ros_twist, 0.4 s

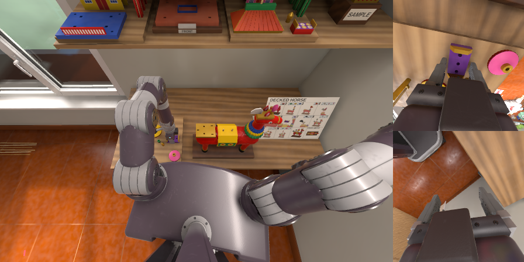R 218 -424 211, 2 -1 -100, 93 -36 2, 94. L 386 234 61, 1 0 -100, -99 -17 -1, 56. Base. Camera 5 10 962, 45 8 -89, 17 -99 0

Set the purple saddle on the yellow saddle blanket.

right_twist: {linear: {x: 0.000, y: 0.000, z: 0.000}, angular: {x: 0.00, y: 0.00, z: 0.00}}
right_gripper: {position: 0.094}
left_twist: {linear: {x: 0.001, y: 0.000, z: -0.026}, angular: {x: 0.00, y: 0.00, z: 0.00}}
left_gripper: {position: 0.056}
cmd_vel: {linear: {x: 0.000, y: 0.000}, angular: {z: 0.000}}
